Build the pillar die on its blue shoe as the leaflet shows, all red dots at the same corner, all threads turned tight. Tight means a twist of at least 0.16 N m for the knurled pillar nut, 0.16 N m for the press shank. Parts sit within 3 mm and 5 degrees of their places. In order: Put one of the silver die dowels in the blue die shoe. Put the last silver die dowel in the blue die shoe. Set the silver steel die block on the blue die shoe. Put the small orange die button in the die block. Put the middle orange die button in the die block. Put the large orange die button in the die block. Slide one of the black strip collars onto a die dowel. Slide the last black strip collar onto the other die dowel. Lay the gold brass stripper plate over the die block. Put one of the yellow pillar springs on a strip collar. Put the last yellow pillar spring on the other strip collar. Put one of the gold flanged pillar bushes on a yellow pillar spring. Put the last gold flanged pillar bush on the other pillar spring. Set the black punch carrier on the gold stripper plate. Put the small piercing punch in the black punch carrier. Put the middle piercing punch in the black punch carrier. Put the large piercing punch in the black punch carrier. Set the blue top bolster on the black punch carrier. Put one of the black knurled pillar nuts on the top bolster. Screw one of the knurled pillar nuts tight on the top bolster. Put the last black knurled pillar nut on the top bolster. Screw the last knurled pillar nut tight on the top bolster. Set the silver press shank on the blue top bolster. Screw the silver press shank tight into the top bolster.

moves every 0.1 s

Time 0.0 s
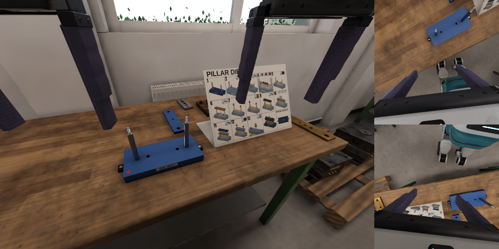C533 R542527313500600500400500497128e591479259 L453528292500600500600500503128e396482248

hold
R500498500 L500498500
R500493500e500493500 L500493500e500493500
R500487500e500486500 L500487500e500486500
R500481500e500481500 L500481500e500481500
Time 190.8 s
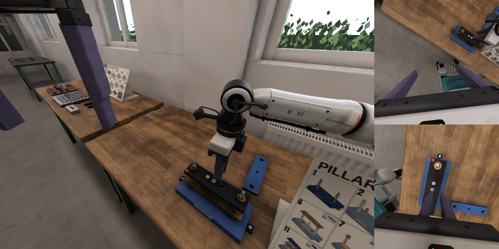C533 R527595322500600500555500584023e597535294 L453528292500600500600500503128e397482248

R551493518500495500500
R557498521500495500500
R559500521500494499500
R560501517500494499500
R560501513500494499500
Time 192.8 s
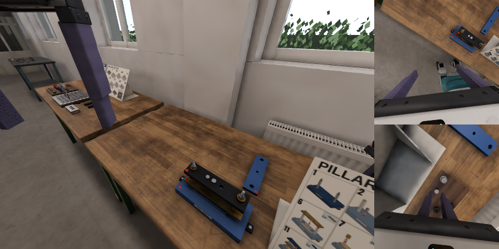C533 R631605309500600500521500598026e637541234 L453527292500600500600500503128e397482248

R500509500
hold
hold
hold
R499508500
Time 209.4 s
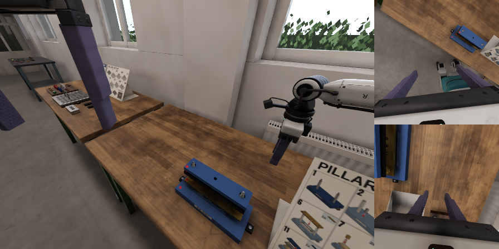C533 R585598342500600500559500581054e616520275 L453528292500600500600500503128e396482248

R560512500500499499495e518513483
R559511495
R559512491
R558512487501499500500
R558512483501499500496
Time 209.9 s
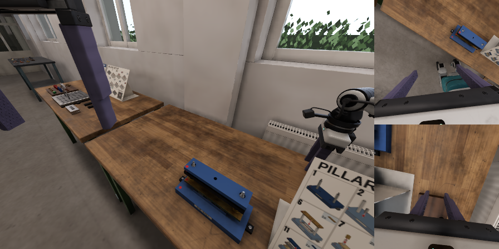C533 R617605337499600500558500582045e626527264 L453528292500600500600500503128e396482248

R557511480
R556511479
R554511480500499499500
R551510481499499499496
R542508484
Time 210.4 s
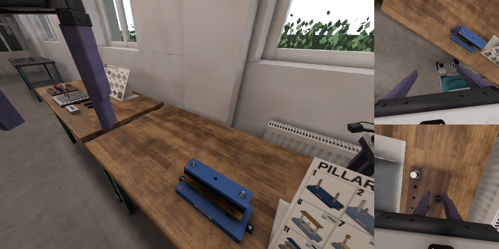C533 R647611326500600500557500582041e632533254 L453528292500600500600500503128e396482248

R531507488
R519508493
R509510497
R503509500
R500506500
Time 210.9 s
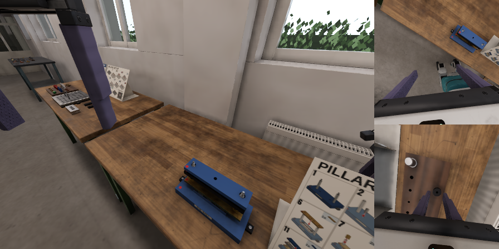C533 R654615324500600500557500582041e632535253 L453528292500600500600500503128e396482248

R500503500
R500501500
hold
hold
R500509501
R500519501
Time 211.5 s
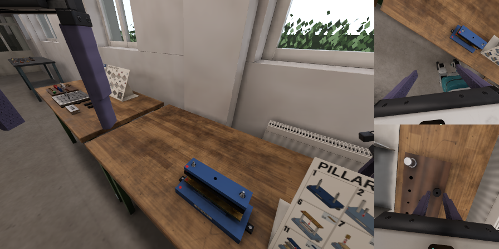C533 R654616324500600500557500582041e632536253 L453528292500600500600500503128e396482248

R500522501
R500518501501500500460
R501510500
hold
hold
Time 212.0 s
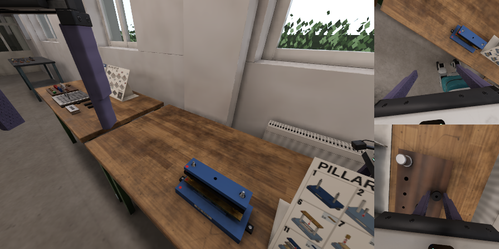C533 R654625324500600501557499582041e632538254 L453528292500600500600500503128e396482248

hold
hold
R499499500500499500500
R494497501500497500500
R488494503500494500500
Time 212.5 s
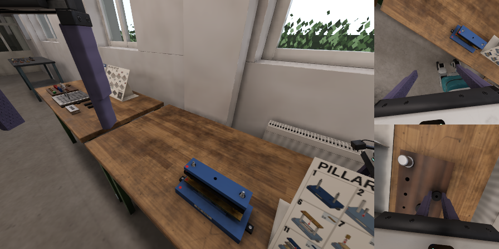C533 R652624324500600501554499584031e632538254 L453528292500600500600500503128e396482248

R476491506500488500500
R464489508500482500500
R453487511499476500500
R446485513500473501500
R442484513500471501500e494489512
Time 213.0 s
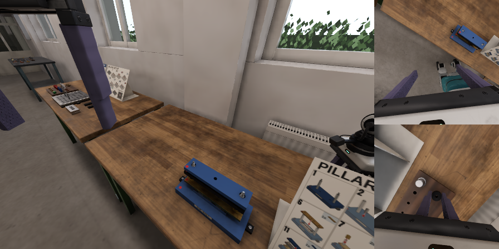C533 R629617330500600501517499599031e632536255 L453528292500600500600500503128e396482248

R442484513500470500500
R441484513499470500500
R441485512499471501500
R441485510500471501500
R441484508500470501500e485488521
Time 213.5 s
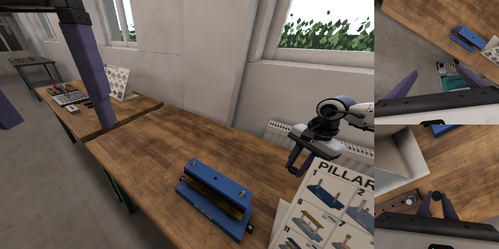C533 R597609336500600500461500592031e626530265 L453528292500600500600500503128e397482248

R441484507500470500500e481486524
R441484506500470500500e479488525
R440484504500470500500e478490524
R440484502500471501500e475489524
R440485500500471501500
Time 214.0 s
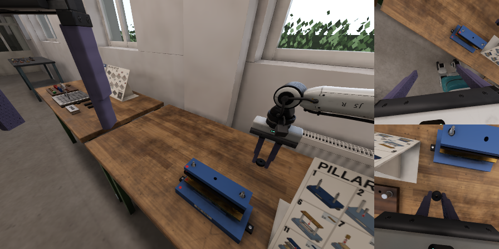C533 R564600338500600500417500556031e613523279 L453528292500600500600500503128e396482248

R441484499500470500500
R441485496500470500500
R441484495500471501500
R441484494500471501500e464490519
R441485494500471500500e459489518
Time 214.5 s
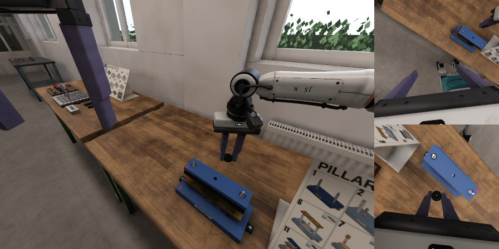C533 R532592335500600500400500503031e595519291 L453528292500600500600500503128e396482248

R441485495500471500500
R444485494500472500500
R453487495500477501500
R463491496500482501500
R477498498501488501500
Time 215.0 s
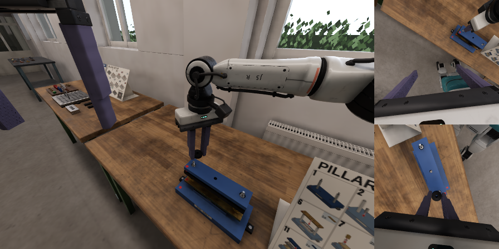C533 R506585332500600500408500460031e574516298 L453528292500600500600500503128e397482248

R488503499501494500500
R495505499
R499505500
R501505500
hold
